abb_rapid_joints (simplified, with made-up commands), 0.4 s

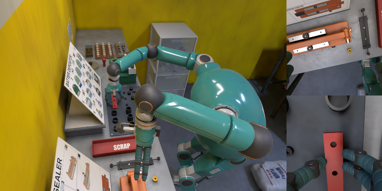R joints 114 45 -80 75 95 -86 39, 595 -90 17, 0 -1 -100, 96 27 0, 23, tips 0 -20 145, 12 20 146, -12 19 147. L joints 40 132 1 87 -50 104 -81, 393 464 301, 0 0 -100, 0 -100 0, 126, tips 0 75 145, 12 -74 147, -12 -74 147. Torso joints 378. Base. Camera 397 858 862, 2 -78 -63, -99 -8 7
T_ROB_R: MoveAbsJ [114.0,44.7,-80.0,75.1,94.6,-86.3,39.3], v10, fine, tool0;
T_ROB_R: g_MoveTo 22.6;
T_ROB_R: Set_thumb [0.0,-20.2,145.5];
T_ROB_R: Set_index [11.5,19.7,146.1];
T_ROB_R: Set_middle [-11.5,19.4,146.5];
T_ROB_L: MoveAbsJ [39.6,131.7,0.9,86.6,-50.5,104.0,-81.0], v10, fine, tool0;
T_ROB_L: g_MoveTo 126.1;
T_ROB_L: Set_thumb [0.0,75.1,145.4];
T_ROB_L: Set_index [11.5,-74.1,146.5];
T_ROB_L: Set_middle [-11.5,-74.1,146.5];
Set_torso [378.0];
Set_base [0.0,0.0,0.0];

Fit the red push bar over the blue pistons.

T_ROB_R: MoveAbsJ [114.9,45.1,-79.4,75.2,95.1,-87.4,39.3], v30, fine, tool0;
T_ROB_R: g_MoveTo 7.6;
T_ROB_R: Set_thumb [0.0,-3.7,139.0];
T_ROB_R: Set_index [11.5,8.1,142.1];
T_ROB_R: Set_middle [-11.5,7.0,142.5];
T_ROB_L: MoveAbsJ [39.8,131.6,0.8,86.6,-50.5,104.1,-81.0], v10, fine, tool0;
